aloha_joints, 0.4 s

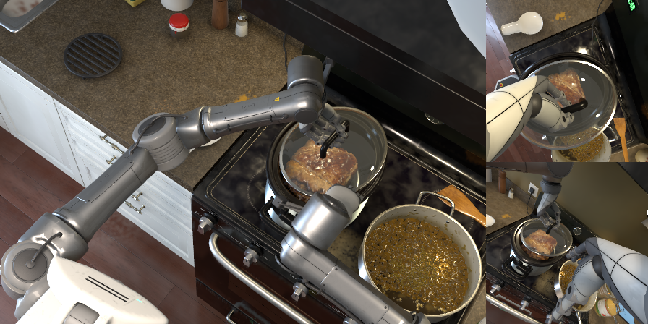R joints 89 69 -51 135 80 -97 84, 546 -170 348, 0 0 -100, 100 0 0, 104, tips 9 -10 133, 25 112 135, 7 113 135, -11 113 131. L joints 87 19 -42 63 75 -96 160, 791 -71 280, 25 -79 -55, 8 -55 83, 0, tips 18 -46 132, 24 -57 135, 4 -48 131, -11 -50 129. Torso joints 760. Camera -30 -301 1487, 44 27 -86, 59 -81 5
[1.514, 0.334, -0.729, 1.105, 1.305, -1.679, 2.798, 0.00, 0.018, -0.046, 0.132, 0.024, -0.057, 0.135, 0.004, -0.048, 0.131, -0.011, -0.050, 0.129, 1.545, 1.202, -0.897, 2.359, 1.404, -1.693, 1.473, 1.00, 0.009, -0.010, 0.133, 0.025, 0.112, 0.135, 0.007, 0.113, 0.135, -0.011, 0.113, 0.131, 0.760]

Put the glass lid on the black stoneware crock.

[1.512, 0.341, -0.726, 1.112, 1.308, -1.687, 2.798, 0.00, 0.011, -0.070, 0.122, 0.020, -0.035, 0.125, 0.005, -0.043, 0.128, -0.011, -0.047, 0.128, 1.550, 1.202, -0.894, 2.363, 1.410, -1.697, 1.478, 1.00, 0.009, -0.010, 0.133, 0.025, 0.112, 0.135, 0.007, 0.113, 0.135, -0.011, 0.113, 0.131, 0.760]
